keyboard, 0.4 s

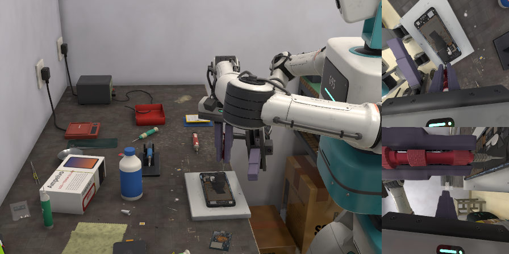R 162 560 969, -19 6 -98, 16 99 3, 0. L 96 570 1084, 3 100 7, -94 0 35, 11. Base. Camera 646, 0 41 91, 100 -1 0

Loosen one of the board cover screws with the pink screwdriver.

L> a3 w3 k1 e50 x11
